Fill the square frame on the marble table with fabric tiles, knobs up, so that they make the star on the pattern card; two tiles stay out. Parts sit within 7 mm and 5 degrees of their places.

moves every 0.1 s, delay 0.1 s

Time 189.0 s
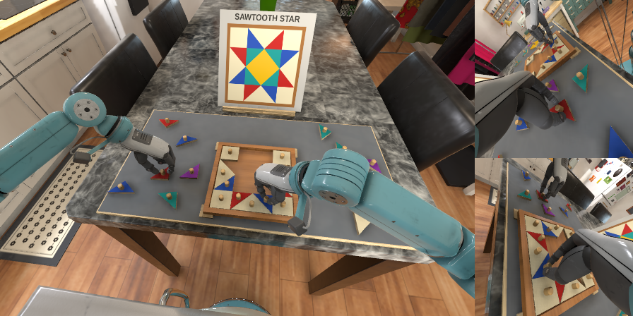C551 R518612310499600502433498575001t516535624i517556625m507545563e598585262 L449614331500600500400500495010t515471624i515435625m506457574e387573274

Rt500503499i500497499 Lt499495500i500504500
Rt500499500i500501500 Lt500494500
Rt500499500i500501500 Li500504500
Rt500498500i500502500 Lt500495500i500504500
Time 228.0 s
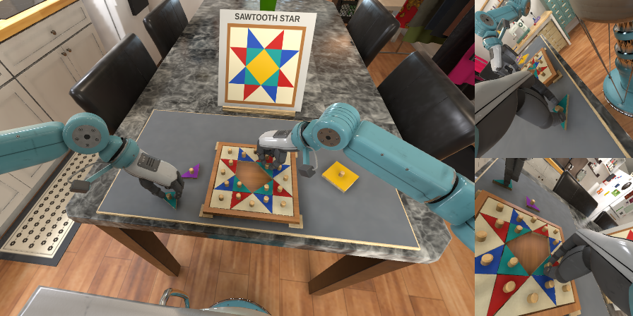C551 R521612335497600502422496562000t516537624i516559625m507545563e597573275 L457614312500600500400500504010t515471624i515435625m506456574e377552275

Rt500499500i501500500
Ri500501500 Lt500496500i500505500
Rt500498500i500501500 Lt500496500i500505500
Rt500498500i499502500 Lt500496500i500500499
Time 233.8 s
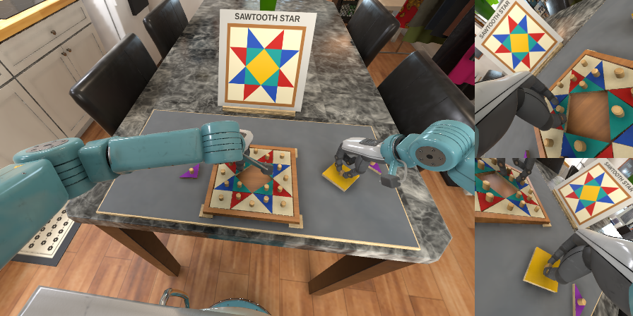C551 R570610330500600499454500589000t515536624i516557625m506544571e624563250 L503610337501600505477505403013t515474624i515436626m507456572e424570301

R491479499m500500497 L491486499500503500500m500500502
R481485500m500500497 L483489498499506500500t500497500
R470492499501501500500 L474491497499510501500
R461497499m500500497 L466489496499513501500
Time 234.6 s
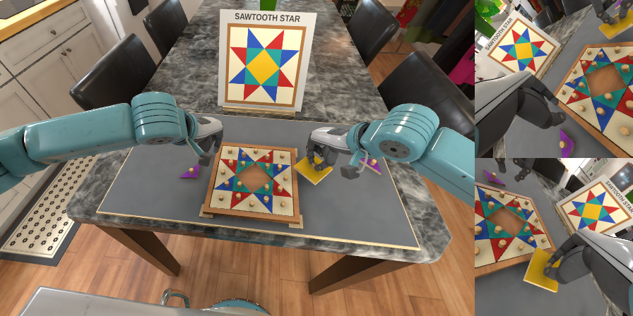C551 R544603329500600501456499590000t516536623i516558625m506544564e612569263 L480598333501600503449503414010t515471624i515436626m507456574e396558293

R452501499500501500500m500501499 L458480495498516501500
R452501498501502501500 L458481495499516501500
R453502498 L459480495499515500500
R457503498e468507518 L462482495499514500500
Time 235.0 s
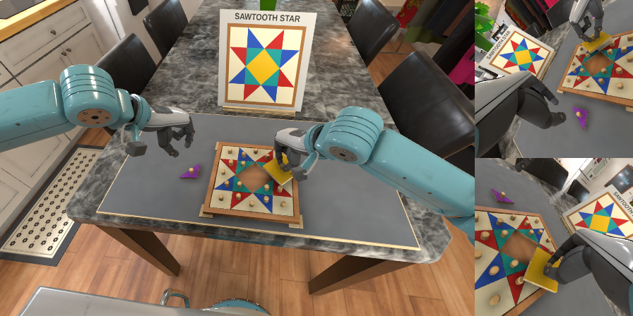C551 R524604328499600502457498590000t516536623i516558625m507545563e598574273 L462590331500600502431501428010t515471624i515436626m507456574e380548280

R463503499501501500500e471504516 L467485496499512501500
R473503499 L476489497499509501500
R483502499 L485493498499506500500
R491501500 L492496499499503500500
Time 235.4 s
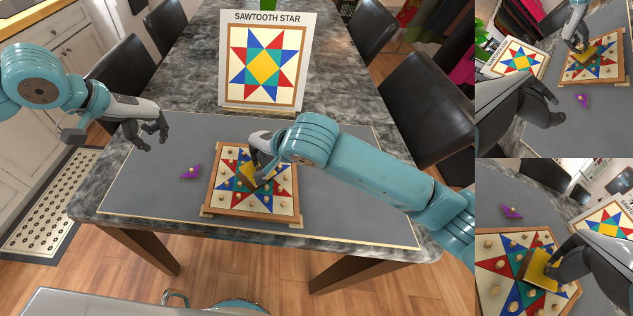C551 R512605327499600503458497591000t516536623i516558625m507545563e588576278 L451584330500600501421501438010t515471624i515436626m507456574e374543272

hold
R500500500
hold
hold
R501507499500499500500
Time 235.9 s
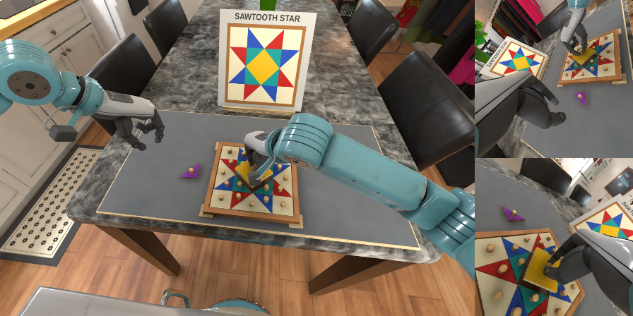C551 R511605327499600503458497591000t516536623i516558625m507545563e588576278 L451584329500600500421500439010t515471624i515436626m507456574e374542272

R502513499501498500500
R502515499
R501513499
R500510500
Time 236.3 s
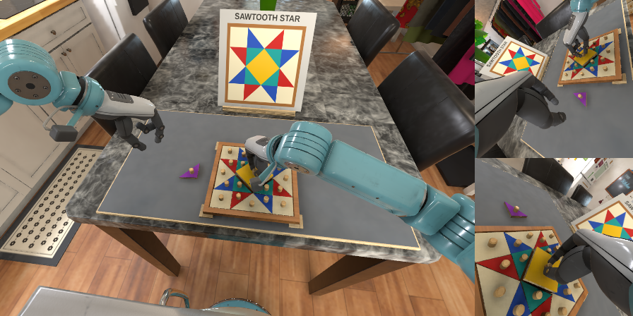C551 R511610327499600504456496590000t516536623i516558625m507545563e589578275 L451584329500600500421500439010t515471624i515436626m507456574e374542272

R499506500
R499503500
hold
hold
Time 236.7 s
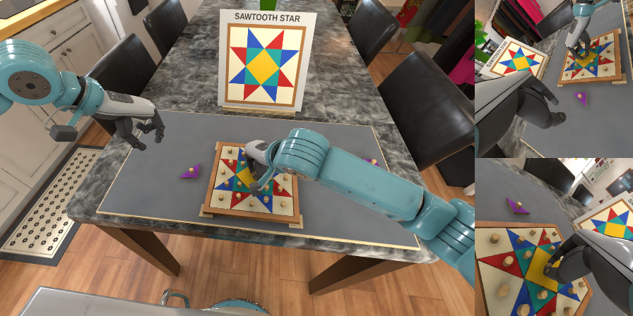C551 R511612327499600504457496590000t516536623i516558625m507545563e588579275 L451584329500600500421500439010t515471624i515436626m507456574e374542272

hold
Rt501505498i501494498
Rt500499500i500499500
Ri500501500
Rt500499500i500502500
Rt500499500i500502500
Rt500498500i499503500
Rt500497500
Rt500498500i500503500m500500502
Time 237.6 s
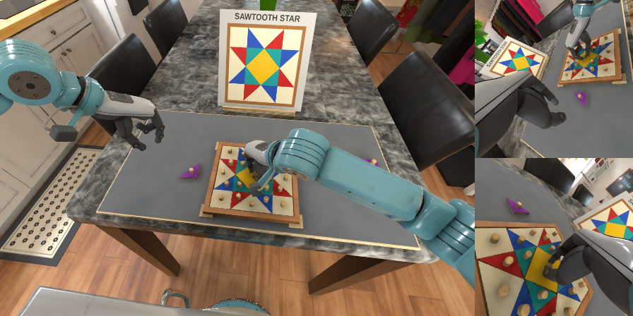C551 R511612327499600504456496590005t516533624i516561625m507545563e588579275 L451584329500600500421500439010t515471624i515436626m507456574e374542272

Rt500498500i500502500m500501504
Ri500502500m500500505
R500497500t500498501m500498507
R500491500m500498506
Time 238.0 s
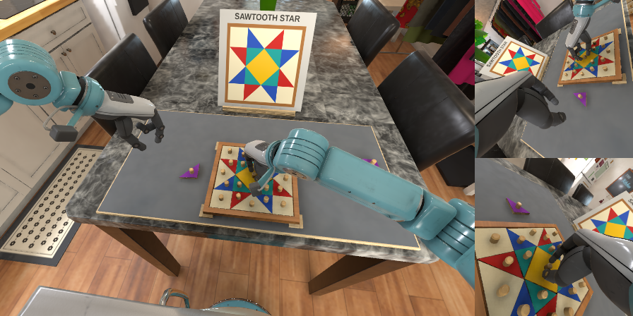C551 R511612327499600504457496590009t515530624i516564625m507545567e589579275 L451584329500600500421500439010t515471624i515436626m507456574e374542272

R503487500m500500503
R507486499m500500502
R516488497499499500500m500500502
R526490494499497500500
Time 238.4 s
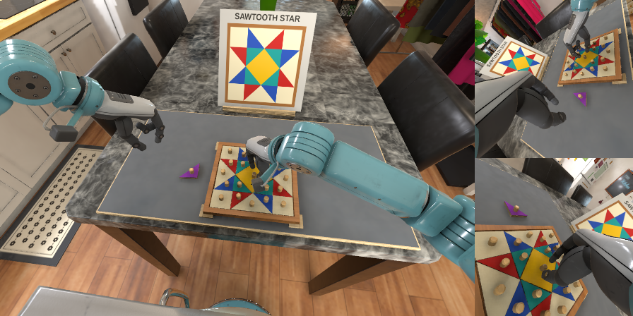C551 R513607327499600504456496590010t515529625i516564625m507544572e591577275 L451584329500600500421500439010t515471624i515436626m507456574e374542272

R536490493499496500500
R542486492499495499500
R545482491499495499500e540479480
R546480491499496500500e540476477
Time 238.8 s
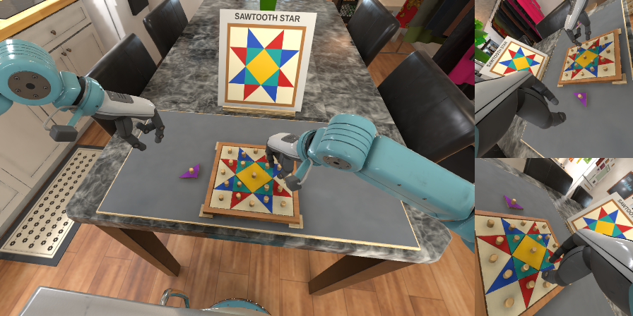C551 R528602324499600502451498587010t515529625i516564625m507543574e606571268 L451584329500600500421500439010t515471624i515436626m507456574e374542272

R547480490499496500500
R547480491499495499500
R547481491499495499500
R546481491499495500500
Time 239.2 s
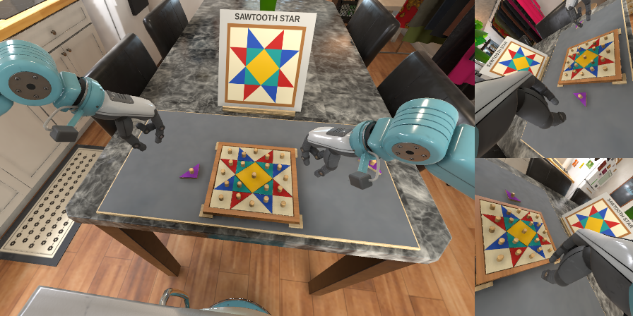C551 R548593320500600502445498584010t515529625i516564625m507543574e621561256 L451584330500600500421500439010t515471624i515436626m507456574e374542272

R543482491499496500500
R539484492499496499500
R530487494499497499500
R520491497499498500500
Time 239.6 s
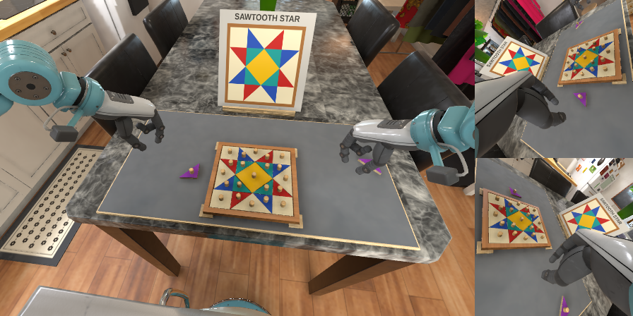C551 R565586316500600501440499580010t515529625i516564625m507543574e629552245 L451584330500600500421500439010t515471624i515436626m507456574e374542272

R511495498
R505498499
hold
hold
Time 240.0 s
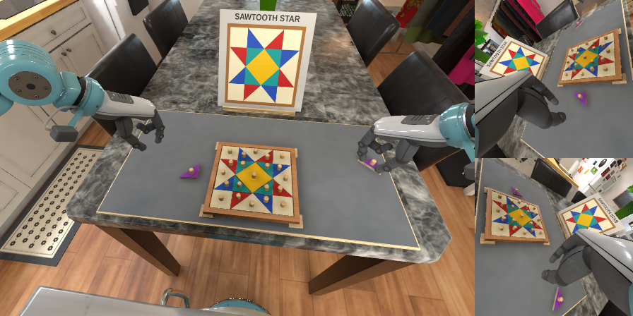C551 R570584315500600500439500579010t515529625i516564625m507543574e630551243 L451584330500600500421500439010t515471624i515436626m507456574e374542272

hold
hold
hold
hold
